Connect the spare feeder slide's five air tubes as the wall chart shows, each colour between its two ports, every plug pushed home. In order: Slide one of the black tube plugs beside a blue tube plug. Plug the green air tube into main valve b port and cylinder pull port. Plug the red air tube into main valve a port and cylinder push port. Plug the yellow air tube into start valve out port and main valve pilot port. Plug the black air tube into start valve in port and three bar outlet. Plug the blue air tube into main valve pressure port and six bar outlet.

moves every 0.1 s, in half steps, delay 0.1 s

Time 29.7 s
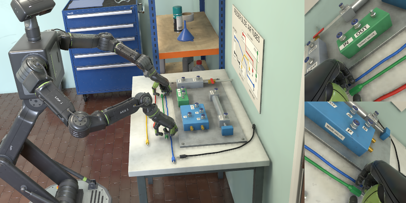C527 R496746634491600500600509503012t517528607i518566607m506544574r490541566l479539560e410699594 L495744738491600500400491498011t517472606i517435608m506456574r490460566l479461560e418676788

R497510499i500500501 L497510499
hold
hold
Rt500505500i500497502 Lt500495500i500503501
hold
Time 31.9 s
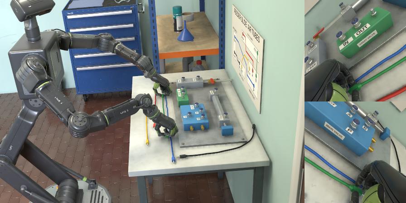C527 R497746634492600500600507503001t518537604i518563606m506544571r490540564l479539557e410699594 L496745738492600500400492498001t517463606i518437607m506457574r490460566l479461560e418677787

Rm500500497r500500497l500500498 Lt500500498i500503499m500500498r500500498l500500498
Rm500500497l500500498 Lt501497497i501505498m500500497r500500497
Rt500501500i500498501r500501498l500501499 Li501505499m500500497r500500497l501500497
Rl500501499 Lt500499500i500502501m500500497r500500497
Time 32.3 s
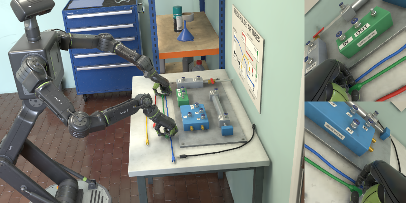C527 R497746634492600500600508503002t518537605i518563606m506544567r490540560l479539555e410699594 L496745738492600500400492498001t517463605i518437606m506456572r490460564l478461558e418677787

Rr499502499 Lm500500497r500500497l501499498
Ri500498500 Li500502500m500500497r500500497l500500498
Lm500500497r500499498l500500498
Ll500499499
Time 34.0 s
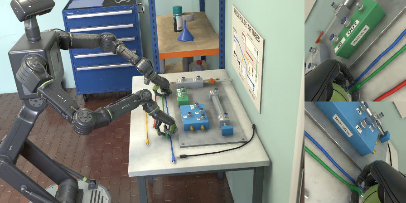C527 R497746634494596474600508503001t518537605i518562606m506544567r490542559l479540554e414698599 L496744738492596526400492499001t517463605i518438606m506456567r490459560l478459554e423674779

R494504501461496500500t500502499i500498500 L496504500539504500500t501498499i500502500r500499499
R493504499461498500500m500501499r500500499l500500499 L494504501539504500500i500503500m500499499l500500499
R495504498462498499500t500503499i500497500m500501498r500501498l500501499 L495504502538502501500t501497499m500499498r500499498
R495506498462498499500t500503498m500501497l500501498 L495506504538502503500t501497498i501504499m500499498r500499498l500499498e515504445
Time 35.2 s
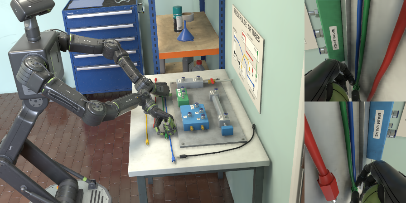C527 R497745634500561421600506504001t517537605i519562605m506545563r490543556l478541551e421698616 L496743739496561579400494499001t518463605i519439605m506455563r490457556l478458551e431677754

R498498501500500500500
hold
Rt501504499i500497500
hold
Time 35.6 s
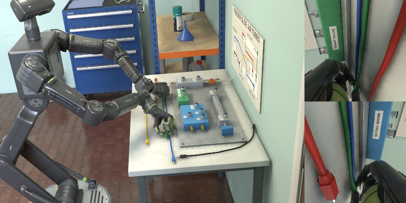C527 R497744634500561421600505504001t517537605i519561606m506545563r490543556l478541551e421698615 L496743739496561579400494499001t518464605i519439605m506455563r490457556l478458551e431677754

hold
R499498503500500500500i501496499
Rt501504498
hold
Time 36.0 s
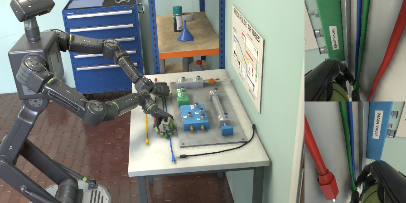C527 R497744634500561421600506505001t517537605i518561606m506545563r490543556l478541551e421698616 L496743739496561579400494499001t518463605i519439605m506455563r490457556l478458551e431677754

R498498501
Rr500500499
Rt500502499i500498499m500500502r500500501l501500501
Rt500496501i499501500m500500506r500499502l501498503
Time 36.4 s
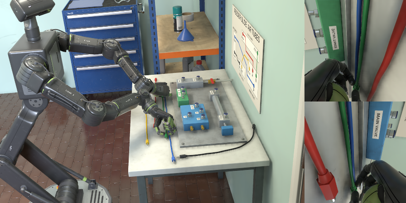C527 R497744634500561421600506505001t518537605i519561607m506545563r490543556l478541551e421698615 L496743739496560580400494499001t518463605i519439605m506455563r490457556l478458551e431677754

Rt500492502i499504501m500499510r500497507l501498507
Rt500491502i499505501m500499508r500498508l500499504
Rm500499504l500500502
Rt500498499i500503501m500500502r500500502l500500502
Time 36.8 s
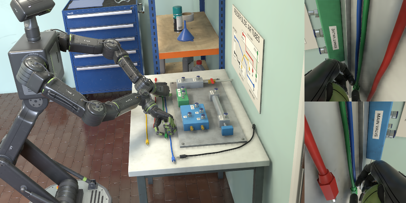C527 R497744634500561421600506505009t517530607i518564607m506543572r490540563l478539557e421698615 L496743739496561580400494499001t518463605i519439605m506455563r490457556l478458551e431677754

Rt500500499i500502501r500500501l501499503
Rr500500501l501500502
Ri499502501
hold
R498496495505502502500
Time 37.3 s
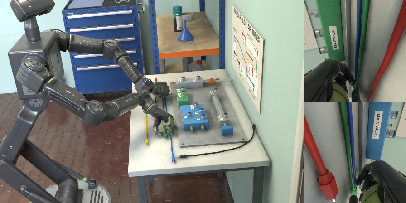C527 R497744634500561421600506505011t518529606i518566608m506543574r490540566l479539559e421698615 L496743739496561579400494499001t518463605i519439605m506455563r490457556l478458551e431677754

R498490490512504503500i500500501
R498482490521504504500
R498474496529504502500i500499499
R497474499534504503500i500499499
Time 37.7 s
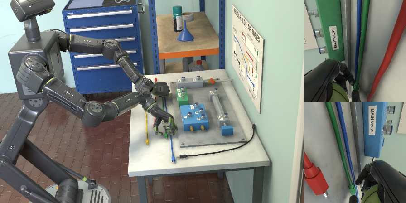C527 R496743632497568427600507503012t517528606i517567609m506543574r490540566l479539559e421697612 L496743739496560580400494499001t518463605i519439605m506455563r490457556l478458551e431677754

R496482500536502502500
R493488499536502502500i500499500
R493492499536504502500
R496492500538504501500
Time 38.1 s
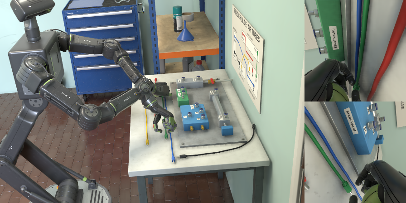C527 R495740632495585447600508503012t517528606i517566608m506543574r490540566l479539559e418697604 L496743739496560580400494499001t518463605i519439605m506455563r490457556l478458551e431677754

R493492499536504502500
R493492499536504502500e483498470
R495492498536504502500
R495492498533502501500
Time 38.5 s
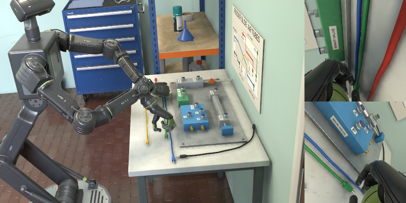C527 R494739633492596473600509502011t517529606i517566608m506543574r490540566l479539559e414697598 L496743739496560580400494499001t518463605i519439605m506455563r490457556l478458551e431676754

R494494501529502502500
R496496500523502503500
R497496499518502501500
hold
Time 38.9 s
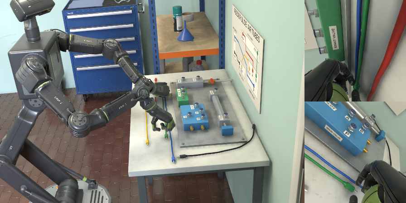C527 R493738633490599495599510503011t517529606i517566608m506543574r490540566l479539559e410698594 L496743739496560580400494499001t518463605i519439605m506455563r490457556l478458551e431676754

hold
R499498503500500500500
hold
R499498503
R503508507
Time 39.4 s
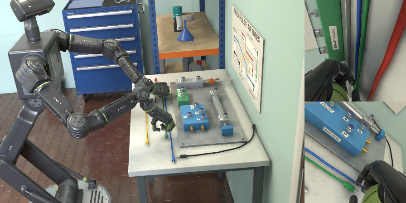C527 R493739633490600499599510502011t517529606i517566608m506543574r490540566l479539559e409698593 L496743739496560580400494499001t518463605i519439605m506455563r490457556l478458551e431676754

R510520509502500499500
R511524510
R508520508
R504516505
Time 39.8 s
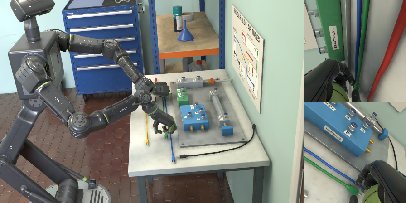C527 R495743635490600500600510503011t517529606i517566608m506543574r490540566l479539559e410699595 L496743739496560580400494499001t518463605i519439605m506455563r490457556l478458551e431676754

R501514502
R499514503
R499514503
R497510503
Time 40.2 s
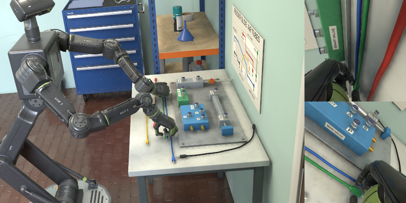C527 R496746635491600500600509502011t517529606i518565607m506543574r490540566l479539559e410700596 L496743739496560580400494499001t518463605i519439605m506455563r490457556l478458551e431676754

R495508502500500500500
R495508502
Ri500502502
hold
R495506504i499502503
R495504504
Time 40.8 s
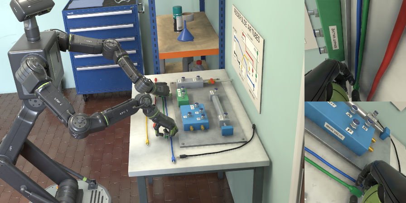C527 R496746635492600500600508502011t517529606i518564606m506543574r490540566l479539559e409701596 L496743739496560580400494499001t518463605i519439605m506455563r490457556l478458551e431677754

Ri499503503
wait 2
Rt500505500i500496501
hold
Ri500495500
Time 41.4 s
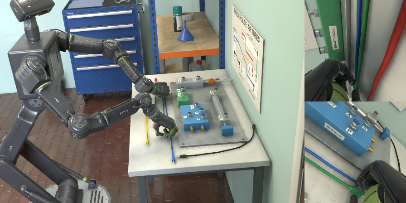C527 R497746635492600500600508502008t517531606i518563608m506543574r490540566l479539559e409701596 L496743739496560580400494499001t518463605i519439605m506455563r490457556l478458551e431677754

Rt500502500i500499500
R493506503
Rt500499500
Rt500499499i500497499m500500499r500500499
Rt500501500i500497500m500500501r500500501
Rt500504500i500496500m500500501r500500501
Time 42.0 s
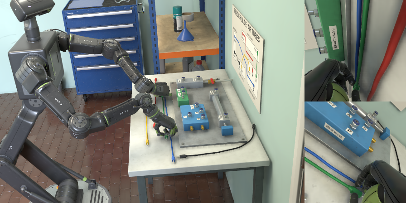C527 R497746635492600500600508502005t517533606i518562607m506543574r490540566l479539559e409701596 L496743739496560580400494499001t518463605i519439605m506455563r490457556l478458551e431677754

Ri500496501
Ri500501500
Rt500499499i500499499m500500499r500500499
Rt501501498i501496498m500500498r500500498l500500499
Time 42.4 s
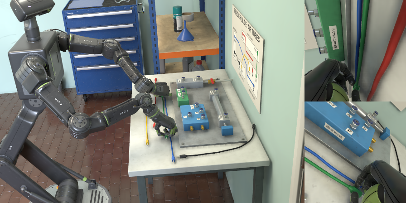C527 R496746635492600500600508502001t517536606i518561607m506543575r490540567l479539559e409701596 L496743739496560580400494499001t518463605i519439605m506455563r490457556l478458551e431677754

Rt501504497i501494498m500500497r500500497l500500497
Rm500500497r500500497
Rm500500497r500500497l501501497
Rm500500497r500500497
